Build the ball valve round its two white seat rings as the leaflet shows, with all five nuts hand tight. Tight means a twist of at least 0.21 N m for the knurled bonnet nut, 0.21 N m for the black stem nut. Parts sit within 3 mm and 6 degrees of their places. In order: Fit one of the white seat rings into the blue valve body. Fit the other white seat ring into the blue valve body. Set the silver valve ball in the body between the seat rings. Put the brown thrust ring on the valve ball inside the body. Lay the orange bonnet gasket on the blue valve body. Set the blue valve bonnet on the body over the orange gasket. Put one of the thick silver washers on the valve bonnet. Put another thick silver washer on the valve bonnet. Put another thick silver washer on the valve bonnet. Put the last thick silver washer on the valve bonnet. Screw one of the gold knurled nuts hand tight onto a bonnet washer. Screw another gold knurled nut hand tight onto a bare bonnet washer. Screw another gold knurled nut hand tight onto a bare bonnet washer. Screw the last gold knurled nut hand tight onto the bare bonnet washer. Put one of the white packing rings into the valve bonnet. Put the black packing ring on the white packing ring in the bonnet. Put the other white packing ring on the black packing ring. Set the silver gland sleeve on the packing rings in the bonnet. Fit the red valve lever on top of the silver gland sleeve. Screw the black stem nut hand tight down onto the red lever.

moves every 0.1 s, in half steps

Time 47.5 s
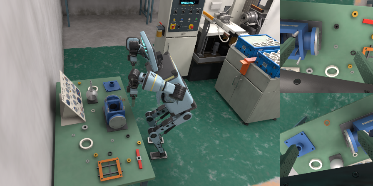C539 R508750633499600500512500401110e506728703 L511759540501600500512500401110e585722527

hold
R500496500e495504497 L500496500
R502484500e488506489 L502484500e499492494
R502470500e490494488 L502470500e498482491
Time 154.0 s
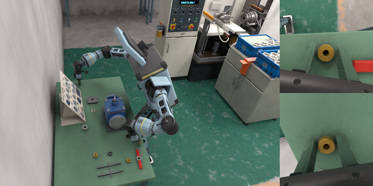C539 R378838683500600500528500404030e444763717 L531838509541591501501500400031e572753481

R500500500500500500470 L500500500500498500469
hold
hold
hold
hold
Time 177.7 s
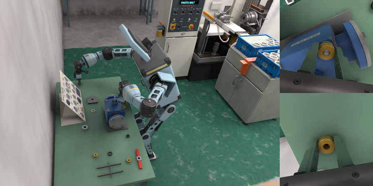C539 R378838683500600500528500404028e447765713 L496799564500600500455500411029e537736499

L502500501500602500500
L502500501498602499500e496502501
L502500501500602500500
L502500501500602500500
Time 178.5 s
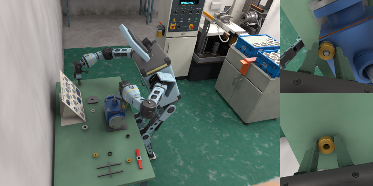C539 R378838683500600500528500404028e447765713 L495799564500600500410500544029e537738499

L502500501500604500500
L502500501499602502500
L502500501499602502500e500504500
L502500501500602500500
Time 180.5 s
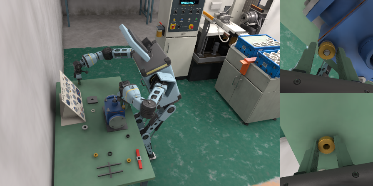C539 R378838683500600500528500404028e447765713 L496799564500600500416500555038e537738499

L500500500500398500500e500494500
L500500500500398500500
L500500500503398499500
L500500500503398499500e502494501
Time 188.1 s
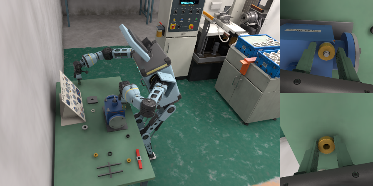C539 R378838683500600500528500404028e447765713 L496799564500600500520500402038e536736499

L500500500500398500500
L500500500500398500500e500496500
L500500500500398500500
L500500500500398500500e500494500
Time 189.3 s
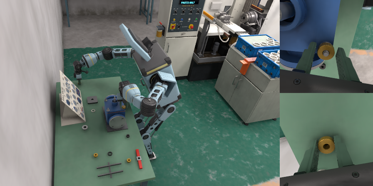C539 R378838683500600500528500404028e447765713 L496799564500600500599500516038e537734499

L500500500500524500500
L500500500500548500500
L502500501500572500500e498500499
L502500501500590500500
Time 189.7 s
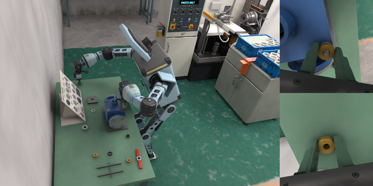C539 R378838683500600500528500404028e447765713 L495799564500600500596500474028e537735499

L502500501500598500500
L500500500498598499500e496502499
L500500500497598501500
L500500500499598502500e500498500
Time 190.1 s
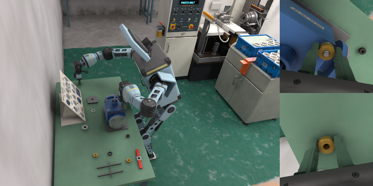C539 R378838683500600500528500404028e447765713 L496799564500600500552500415028e537736499

L500500500500598500500
L500500500500600500500
L500500500500600500500
L500500500500598500500e501500498
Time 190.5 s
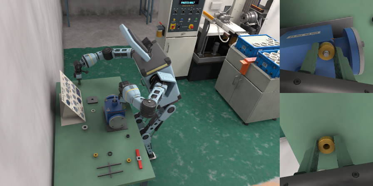C539 R378838683500600500528500404028e447765713 L496799564500600500479500402028e537737499

L500500500500598500500
L499500502499598502500
L499500502499598502500e501500498
L501500503499600502500
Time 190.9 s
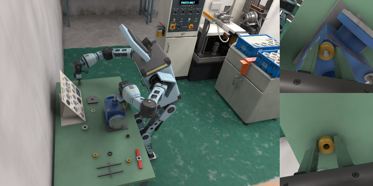C539 R378838683500600500528500404028e447765713 L496800564500600500418501443028e537737499

L501500503499600502500
L501500503499596502500e500502500
L501500503499580502500
L501500503499564502500
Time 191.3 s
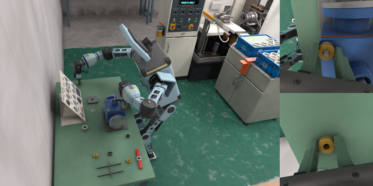C539 R378838683500600500528500404028e447765713 L495800564500600500400500505028e537737499

L501500503499556502500
L501500503500554500500
L501500503500554500500e501498498
L501500503500554500500
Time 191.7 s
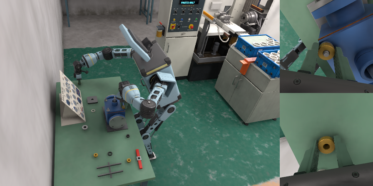C539 R378838683500600500528500404028e447765713 L495800564500600500411500545028e536738499

L501500503500556500500
L501500503500556500500
L502500501500554500500
L502500501500552500500e503496499
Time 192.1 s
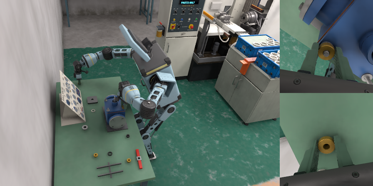C539 R378838683500600500528500404028e447765714 L495800564500600500436500577028e536739499

L502500501500540500500
L500500500500496500500
hold
hold
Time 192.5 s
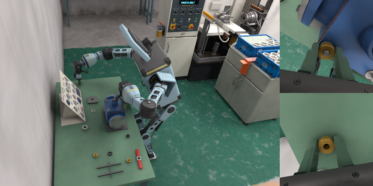C539 R378838683500600500528500404028e447765714 L495800564500600500439500579028e536738499

hold
hold
L500500500500512500500
L500500500500528500500
L500500500500538500500
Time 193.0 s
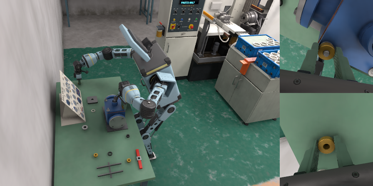C539 R378838683500600500528500404028e447765713 L495800564500600500449500586029e536739499

L500500500500540500500
L500500500500540500500
L500500500500538500500
L500500500500524500500
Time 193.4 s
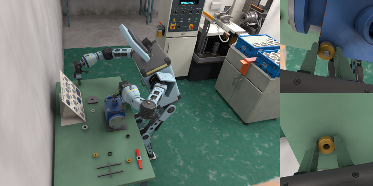C539 R378838683500600500528500404028e447765713 L495800564500600500474500597029e536739499

hold
hold
L500500500500516500500
L500500500500528500500
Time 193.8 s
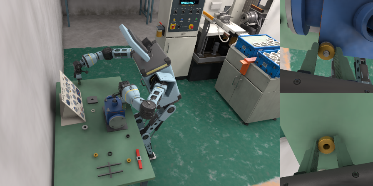C539 R378838683500600500528500404028e447765714 L495800564501600500483500598029e536740499

L500500500500522500500
hold
hold
R503470497500496500500 L502500501500502500510
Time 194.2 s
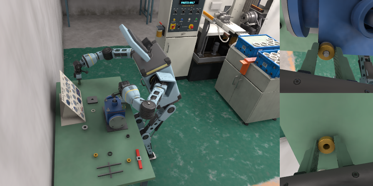C539 R378837683501600500528500404028e447765714 L495800564501600500488500599028e536740499

R507444490500492500500 L502496501
R528438465500486500500 L502472501
R552448437500480500500 L498450493500498500500e508472501
R563456421500476500500 L484456470500484500500
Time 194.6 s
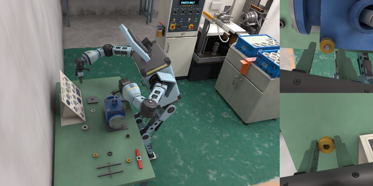C539 R384826675500600500538500407028e447759719 L495794564500600500488500599038e537737499

R566462418499476497500 L474478443500470500508
R566462416499476497500 L465504426500464500500
R565462416501476498500 L461522418500464500500
R564464417501476498500 L461528418500464500500
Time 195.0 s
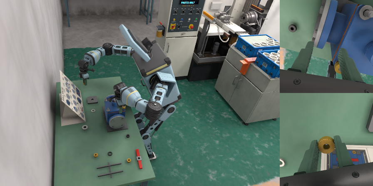C539 R400816655500600500556500417028e446755718 L487794547501600500460500592046e545739496

R564464417498476499500 L461528418499464502500
R566462418498476499500 L460528416499464502500e516506497
R566462418501476498500 L461528416499462502500e509504499
R564462417500476500500 L461528418497462501500
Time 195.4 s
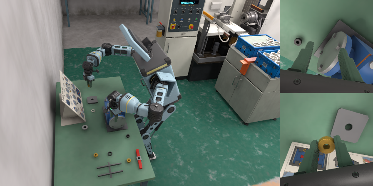C539 R415808637500600500571500429028e444751710 L478800528500600500436500577046e549741495

R564466417500476500500 L461530418498464499500
R564462417500476500500e496474440 L459526418499464502500
R566462418501476498500 L459528418499464502500
R566462418500476500500 L461526418500464500500
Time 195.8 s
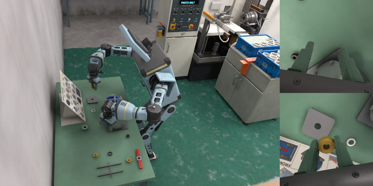C539 R430800619500600501583500444028e444746696 L470807510500600500417500556046e546744495

R564462417498476499500 L459526418499464502500
R564464417498476499500 L459526418499464502500
R564462417500476500500 L461528418498464499500e458504512
R563462419500476500500 L458528420497464501500e453506515
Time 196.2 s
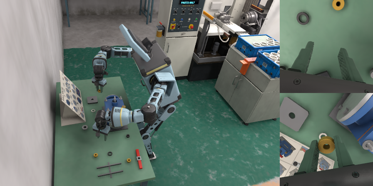C539 R444791600500600500592500460028e446742680 L461813492501600500405501531046e538746497

R563464419498476499500 L458530420499464502500e448512519
R562466423500478500500 L464544430499464502500
R553466431500480500500 L470554442497466501500
R532482460500488500500 L482556465498472499500
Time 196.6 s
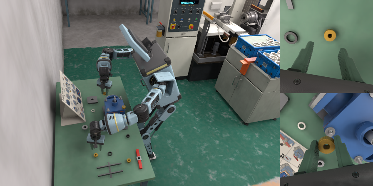C539 R457784585500600501597500475028e452738662 L454823477500600500400500505046e527751502

R510494488 L490546486499480502500
L494526498499490502500
R499500502 L497508501
hold
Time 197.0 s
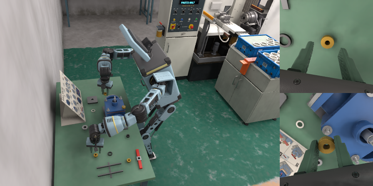C539 R457784584500600500597500476028e453737661 L453828477500600500400500498046e524755504

hold
R500502500
R500508500
R500512500
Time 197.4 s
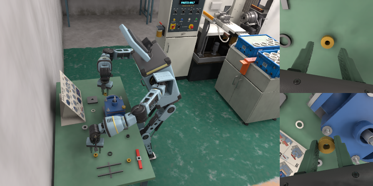C539 R457785584500600500597500476028e453738661 L453828477500600500400500498046e524755504

R502510501
R502510501
R500512500
R500512500
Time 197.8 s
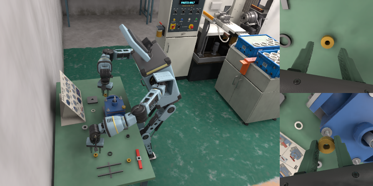C539 R457788584500600500597500476028e453739661 L453828477500600500400500499046e524755504

R500510500
R502510501
R502510501
R500512500
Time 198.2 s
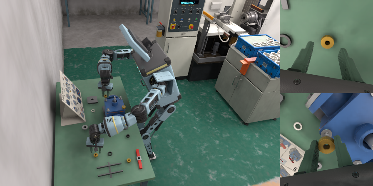C539 R457790584500600500597500475028e453740661 L453828477500600500400500499046e524755504

R500512500
R500510500
R500510500
R500512500
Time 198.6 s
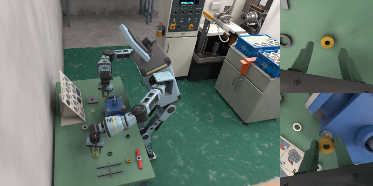C539 R457793584500600500597500476028e452742661 L453828477500600500400500499046e524755504

R500512500
R500510500
R500510500
R500510500
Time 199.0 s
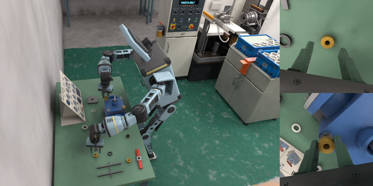C539 R457795584500600500597500476028e452743661 L453828477500600500400500499046e524755504

R500512500
R500512500
R500510500
R500508500
hold
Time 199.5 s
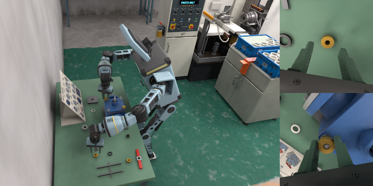C539 R457797585500600500597500476028e452744661 L453828477500600500400500499046e524755504

hold
R500504500500530500504 L496524499
R500502500500564500500 L496548501
R500502500500588500500 L497554501
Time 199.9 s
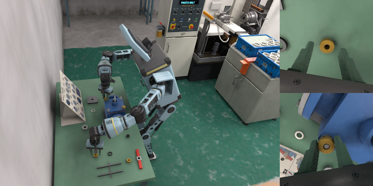C539 R458797584500600500584500446028e452744661 L453835477500600500400500499046e522758505

R498502499500600500500 L498544499498500499460
R498502499500606500500 L500526500498498499460
R497502501500608500500e500488500 L498508499499500502462
R497502501500608500500
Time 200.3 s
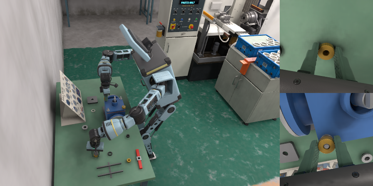C539 R458797584500600500520500402028e452743661 L453839477500600500400500498028e521761506

R497502501502606501500 L500502500500500500500
R497502501502606501500
R497502503500606500500
R497502503502606501500
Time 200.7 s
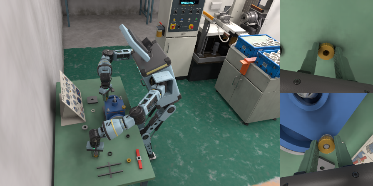C539 R458797584500600500443500418028e452742661 L453839477500600500400500498028e521761506

R497502503502608501500
R499502504502608501500
R499502504502606501500
R499502504502606501500
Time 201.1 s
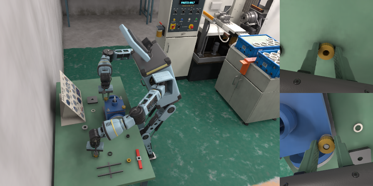C539 R457797584500600499401500486028e452741661 L453839477500600500400500498028e521761506

R499502504502606501500
R499502504502606501500e502486501
R501502504502608501500
R501502504503608499500
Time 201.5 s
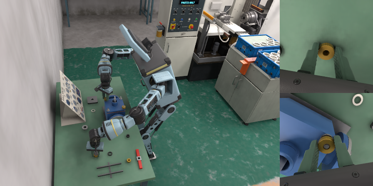C539 R457797584500600499422500563028e453738661 L453839477500600500400500498028e521761506

R501502504503606499500
R501502504502606501500
R501502504500606500500
R501502504501606498500
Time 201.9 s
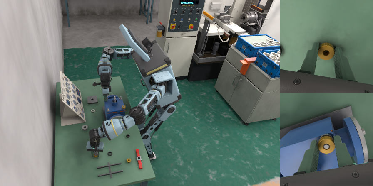C539 R457797584499600499482501598028e453737661 L453839477500600500400500498028e521761506

R501502503503606499500
R501502503503606499500e505484497
R501502503500606500500
R501502503502606501500
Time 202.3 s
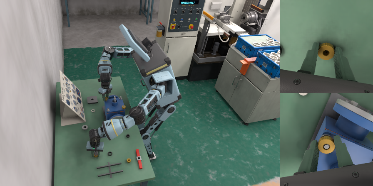C539 R457797584500600500567501574028e454733661 L453839477500600500400500498028e521761506

R499502502503596499510
R499502502500538500509
R500502500500474500500
R501500498500430500500
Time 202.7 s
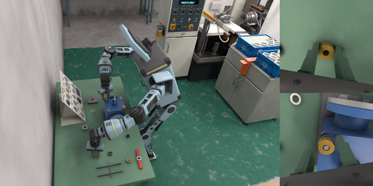C539 R457798585500600500580500560037e454733661 L453839477500600500400500498028e521761506

R501500498500406500500
R500500500500400500500
R500500500500398500500
R500500500500398500500
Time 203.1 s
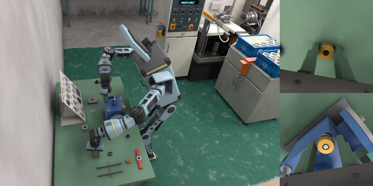C539 R457797585500600500508500600037e453736661 L453839477500600500400500498028e521761506

R500500500500398500500
R500500500500398500500
R500500500500398500500
R498500499500398500500
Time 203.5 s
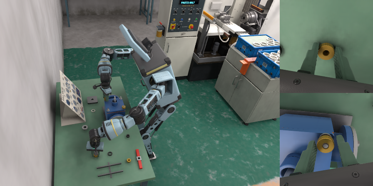C539 R458797585500600500444500583037e453738661 L453839477500600500400500498028e521761506

R498500499500398500500
R500502500500398500500
R500500500500398500500
R500500500500398500500e500500500
